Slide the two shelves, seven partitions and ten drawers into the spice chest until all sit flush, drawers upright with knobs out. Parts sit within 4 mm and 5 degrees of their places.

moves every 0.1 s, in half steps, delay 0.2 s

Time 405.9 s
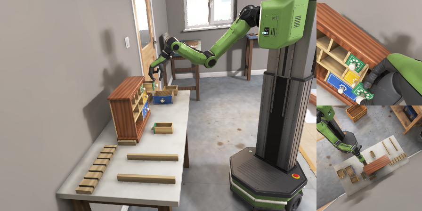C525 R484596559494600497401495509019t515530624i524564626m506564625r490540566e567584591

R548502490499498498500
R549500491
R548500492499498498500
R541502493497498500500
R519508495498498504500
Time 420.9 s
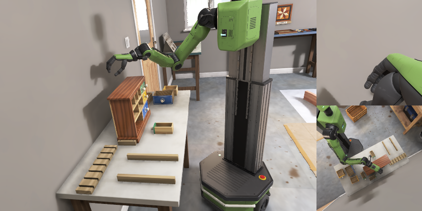C525 R422574543440578480425437479025t515527624i521567626m504567625r488567622e514585608

R482524583495534481500
R484524582493536482500
R487524580493538482500
R490526574492538483500
R495528571490538485500
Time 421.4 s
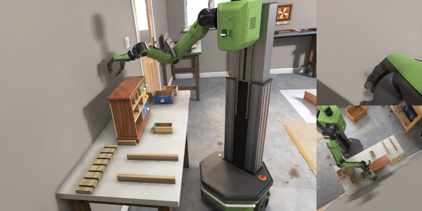C525 R418581566450587493413451506025t515527624i521567626m504567625r488567622e512578619

R498528568489540486500
R500528564490540488500
R500530561490538488500
R505532557491538489500
R508532555490540490500
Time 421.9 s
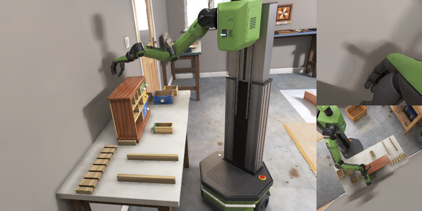C525 R418589585462592500416465542025t515527624i521567626m504567625r488567622e511575622

R511534552490540490500
R514536550490540490500
R518538545490540490500
R521538542491540492500
R524538540492540491500
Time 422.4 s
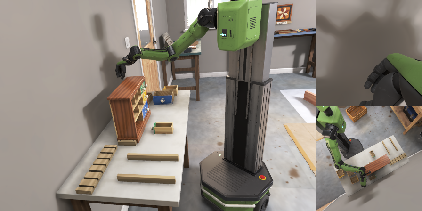C525 R420599600472596503435479573025t515527624i521567626m504567625r488567622e510574622

R526540538492540491500
R529540533494542492500
R534542529495542491500
R537544527497540490500
R539544523498540491500
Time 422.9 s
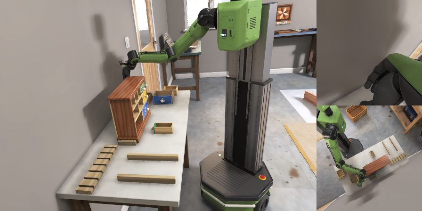C525 R427610610480598504466489593025t515527624i521567626m504567625r488567622e510576620

R542544517498542491500
R544544513500542490500
R544542511502538490500
R541542506502534490500
R528540503501526492500
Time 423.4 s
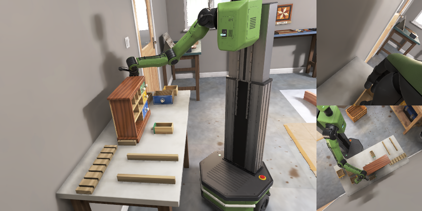C525 R438623615491599507504493600025t515527624i521567626m504567625r488567622e510579614

R517538502498520491500
R507536502498514494500
R503530500496508495500
R503516500
R502508499
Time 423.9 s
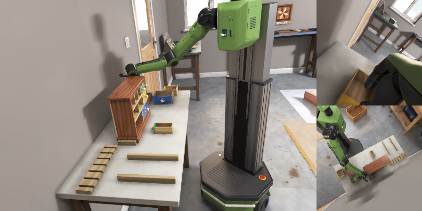C525 R445634616501600508526492596025t515527624i521567626m504567625r488567622e509580608

hold
R500504497
R500502497
R497494500502498499500
R497486503503496500500
R494478505
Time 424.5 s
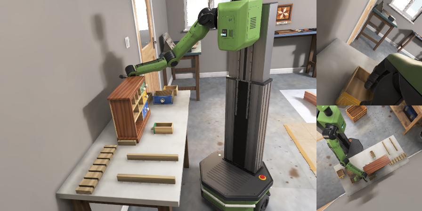C525 R445635617502600507527493596025t515527624i521567626m504567625r488567622e508580607

R496478508503496500500
R499482508
R499492506
R500510503500502500500
R498526501499504498500
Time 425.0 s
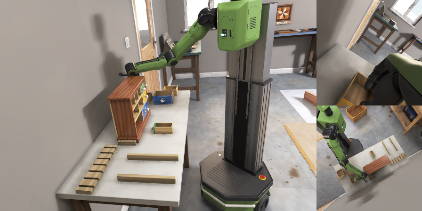C525 R444631618501600509524491597025t515527624i521567626m504567625r488567622e509579609

R500528500497504497500
R502522499499504498500
R502512499
R500504500500500500500
hold
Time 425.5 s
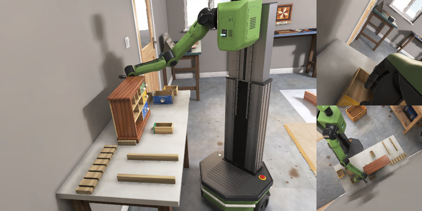C525 R445636618503600507528492596025t515527624i521567626m504567625r488567622e508579607

hold
R500490500501498502500
R501480502503496503500
R503476500504494502500
R503478500503494503500
R503482500503496503500
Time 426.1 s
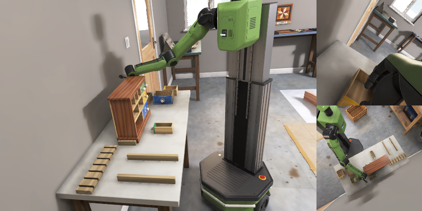C525 R444634619502600508526492596025t515527624i521567626m504567625r488567622e508580608

R501488502503496503500
R501504502500502500500
R500522500496506495500
R500528497496508495500
R500524497497506497500
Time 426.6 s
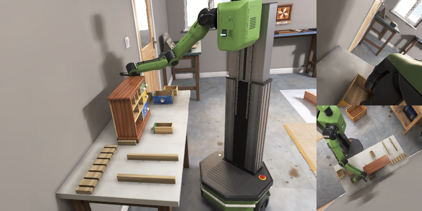C525 R445631619499599510523490597025t515527624i521567626m504567625r488567622e510580611

R502514499
hold
R500500500500500500500
hold
hold
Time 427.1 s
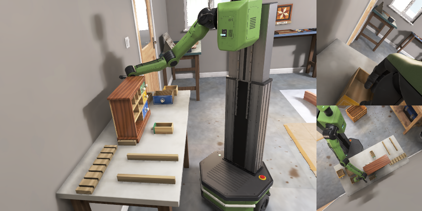C525 R445636619503600508527492596025t515527624i521567626m504567625r488567622e508580608

R500498500
R500490500e500492500
R500478500e500478500
R500472500e500472500
R503480500e500478500
R503492500
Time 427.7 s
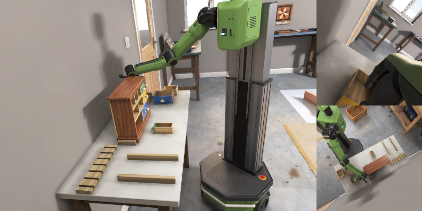C525 R445634619503600508527492596025t515527624i521567626m504567625r488567622e508578608

hold
hold
hold
hold
R499490498
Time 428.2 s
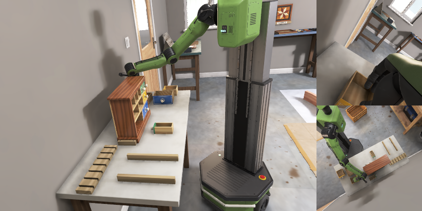C525 R445631619503600508527492596025t515527624i521567626m504567625r488567622e508575608

R499486498
R500504500
R501526502497500500500
R500532500
R502526499498500501500
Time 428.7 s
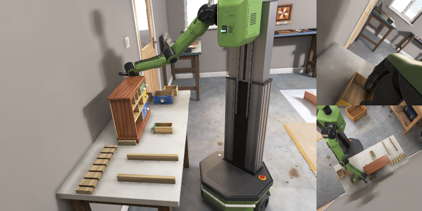C525 R445631619503600508527492596025t515527624i521567626m504567625r488567622e508575608

R502516499
hold
hold
hold
R499490498
R500480500
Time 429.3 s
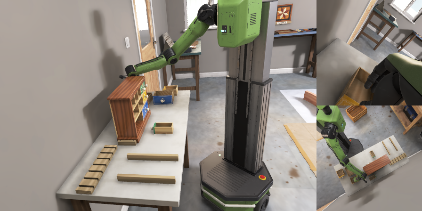C525 R445636619502600506527493596025t515527624i521567626m504567625r488567622e508576606

R500476500502500499500
R501478502502502499500
R498480501
R500488500502500499500
R500506500500500500500
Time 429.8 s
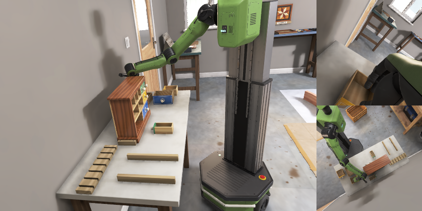C525 R445632619503600508528492596025t515527624i521567626m504567625r488567622e508575607

R500524500498500501500
R502530499
R502524499498500501500
R500514500
hold
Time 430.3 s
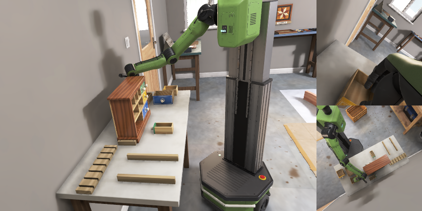C525 R445634619502600507528493596025t515527624i521567626m504567625r488567622e508575607

hold
hold
R502514499499500498500
R500528500497500500500
R500538500496500501500
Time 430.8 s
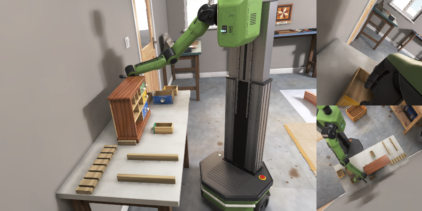C525 R445636619502600506528494596025t515527624i521567626m504567625r488567622e508575606

R500540500496500501500
R500540500495500504500
R500538500495500504500
R502532499
R500522500496500501500
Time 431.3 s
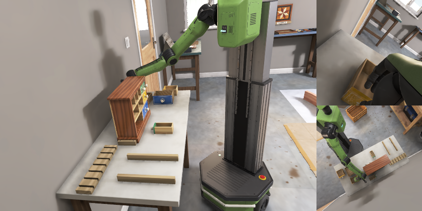C525 R445647619501600502528498596025t515527624i521567626m504567625r488567622e507576603

R500512500
hold
hold
hold
Rt500505500i500494500m500495500r500495500
hold
